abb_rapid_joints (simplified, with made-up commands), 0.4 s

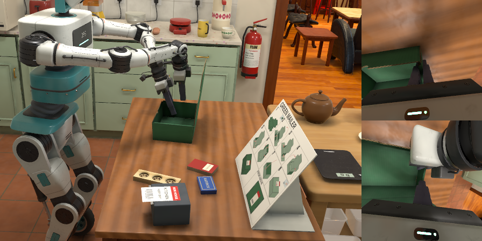R joints 84 -13 -84 44 87 -74 53, 548 163 912, 8 30 -95, -7 95 30, 0. L joints 76 43 -95 110 53 -74 76, 505 175 832, 38 2 -93, -4 100 0, 8. Torso joints 363. Base. Camera 800 -1629 1614, -13 90 -41, 99 16 5
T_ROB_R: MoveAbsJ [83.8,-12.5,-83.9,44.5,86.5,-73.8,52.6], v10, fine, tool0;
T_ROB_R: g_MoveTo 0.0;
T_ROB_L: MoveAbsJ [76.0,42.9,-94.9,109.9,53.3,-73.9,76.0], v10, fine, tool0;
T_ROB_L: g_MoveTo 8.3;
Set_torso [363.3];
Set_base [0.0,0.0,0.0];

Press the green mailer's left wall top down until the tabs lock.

T_ROB_R: MoveAbsJ [80.9,-14.3,-84.3,41.0,85.1,-70.7,50.6], v60, fine, tool0;
T_ROB_L: MoveAbsJ [75.9,43.0,-94.8,109.7,53.5,-73.6,75.7], v10, fine, tool0;
T_ROB_L: g_MoveTo 4.1;
